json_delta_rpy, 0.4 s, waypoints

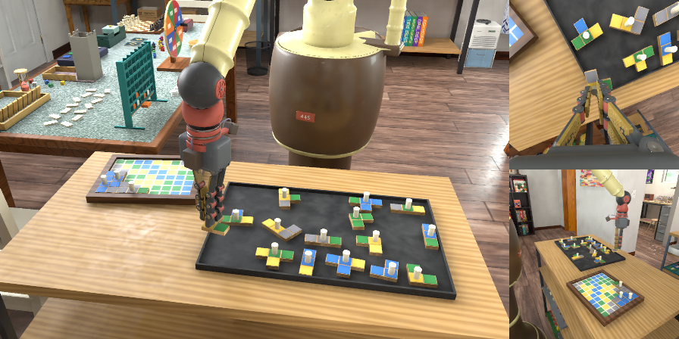R 780 -5 108, 1 0 -100, 13 99 0, 11. Camera 1436 409 668, -78 -37 -51, -43 90 0

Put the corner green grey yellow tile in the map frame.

{"arm": {"position": {"x": -25.7, "y": -51.9, "z": -0.6}, "rotation": {"roll": -0.3, "pitch": 0.4, "yaw": -25.8}, "grip": 0.00}}
